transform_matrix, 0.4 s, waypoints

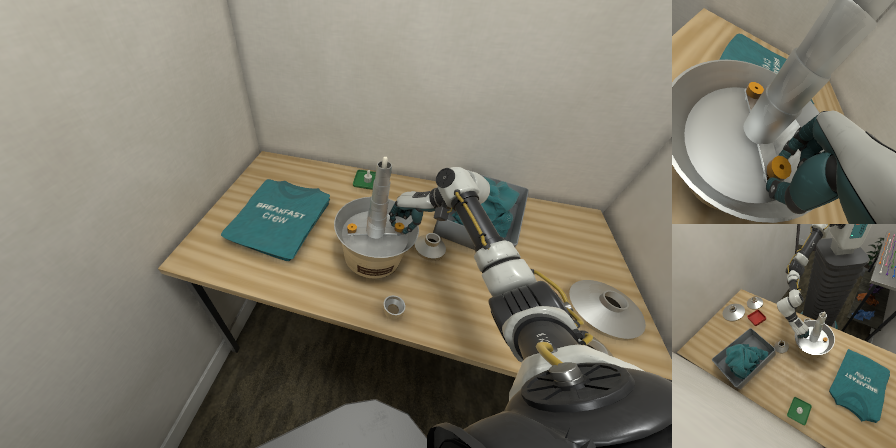R 526 -428 145, 6 15 -99, 85 51 13, 11, tips 16 28 124, 15 65 125, 7 43 65, -9 40 58, -21 40 52. Base. Head -23 46. Camera 66 -37 750, 64 -27 -72, -39 -92 0
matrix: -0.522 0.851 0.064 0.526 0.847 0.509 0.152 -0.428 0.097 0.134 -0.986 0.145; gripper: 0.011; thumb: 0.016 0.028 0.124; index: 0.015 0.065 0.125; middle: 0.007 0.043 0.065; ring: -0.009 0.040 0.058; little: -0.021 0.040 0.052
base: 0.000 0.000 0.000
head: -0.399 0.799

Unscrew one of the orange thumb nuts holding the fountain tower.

matrix: -0.280 0.955 0.096 0.526 0.950 0.262 0.168 -0.430 0.136 0.139 -0.981 0.146; gripper: 0.018; thumb: 0.017 0.023 0.124; index: 0.015 0.070 0.125; middle: 0.007 0.043 0.067; ring: -0.009 0.040 0.059; little: -0.021 0.040 0.054
head: -0.397 0.799
